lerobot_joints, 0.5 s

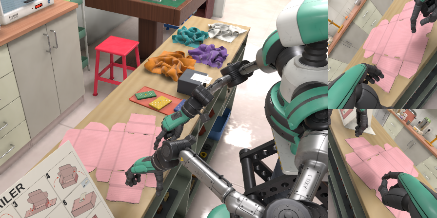R joints 40 36 -58 123 22 -79 52, 428 -28 40, -2 6 -100, 96 28 0, 0, tips 33 78 95, 28 110 121, 5 40 64, -10 38 59, -22 37 55. L joints 68 66 -74 117 58 -57 20, 486 208 70, -1 15 -99, -84 53 9, 70, tips 15 -4 124, 21 -89 125, 4 -90 125, -12 -90 122, -27 -92 108. Torso joints 250. Base. Camera 410 885 873, 5 -80 -59, -99 -10 5
{"right_j1.pos": 39.6, "right_j2.pos": 35.9, "right_j3.pos": -57.8, "right_j4.pos": 123.0, "right_j5.pos": 21.6, "right_j6.pos": -79.3, "right_j7.pos": 51.9, "right_grip.pos": 0, "right_thumb_x.pos": 32.8, "right_thumb_y.pos": 78.3, "right_thumb_z.pos": 95.0, "right_index_x.pos": 28.5, "right_index_y.pos": 109.8, "right_index_z.pos": 121.1, "right_middle_x.pos": 5.4, "right_middle_y.pos": 40.3, "right_middle_z.pos": 63.8, "right_ring_x.pos": -10.0, "right_ring_y.pos": 37.7, "right_ring_z.pos": 58.9, "right_little_x.pos": -22.3, "right_little_y.pos": 37.5, "right_little_z.pos": 54.7, "left_j1.pos": 67.6, "left_j2.pos": 66.2, "left_j3.pos": -73.6, "left_j4.pos": 116.6, "left_j5.pos": 58.2, "left_j6.pos": -57.2, "left_j7.pos": 19.8, "left_grip.pos": 73, "left_thumb_x.pos": 15.2, "left_thumb_y.pos": -4.4, "left_thumb_z.pos": 124.3, "left_index_x.pos": 21.5, "left_index_y.pos": -89.2, "left_index_z.pos": 125.2, "left_middle_x.pos": 4.1, "left_middle_y.pos": -89.8, "left_middle_z.pos": 125.3, "left_ring_x.pos": -12.4, "left_ring_y.pos": -90.0, "left_ring_z.pos": 121.6, "left_little_x.pos": -27.3, "left_little_y.pos": -91.8, "left_little_z.pos": 108.3, "t1.pos": 249.9, "forward.pos": 0.0, "left.pos": 0.0, "turn_left.pos": 0.0}

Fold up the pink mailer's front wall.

{"right_j1.pos": 33.8, "right_j2.pos": 35.5, "right_j3.pos": -63.2, "right_j4.pos": 128.2, "right_j5.pos": 12.6, "right_j6.pos": -80.1, "right_j7.pos": 59.1, "right_grip.pos": 0, "right_thumb_x.pos": 33.3, "right_thumb_y.pos": 77.7, "right_thumb_z.pos": 95.4, "right_index_x.pos": 28.4, "right_index_y.pos": 109.7, "right_index_z.pos": 121.1, "right_middle_x.pos": 5.4, "right_middle_y.pos": 40.7, "right_middle_z.pos": 64.3, "right_ring_x.pos": -10.0, "right_ring_y.pos": 37.6, "right_ring_z.pos": 58.1, "right_little_x.pos": -21.4, "right_little_y.pos": 37.3, "right_little_z.pos": 55.2, "left_j1.pos": 69.6, "left_j2.pos": 50.4, "left_j3.pos": -74.7, "left_j4.pos": 98.7, "left_j5.pos": 72.9, "left_j6.pos": -53.1, "left_j7.pos": -7.9, "left_grip.pos": 72, "left_thumb_x.pos": 15.5, "left_thumb_y.pos": -4.3, "left_thumb_z.pos": 124.2, "left_index_x.pos": 21.4, "left_index_y.pos": -89.4, "left_index_z.pos": 125.2, "left_middle_x.pos": 4.1, "left_middle_y.pos": -89.6, "left_middle_z.pos": 125.3, "left_ring_x.pos": -12.4, "left_ring_y.pos": -89.9, "left_ring_z.pos": 121.6, "left_little_x.pos": -27.3, "left_little_y.pos": -91.9, "left_little_z.pos": 108.5, "t1.pos": 250.2, "forward.pos": -0.2, "left.pos": 0.0, "turn_left.pos": 0.0}
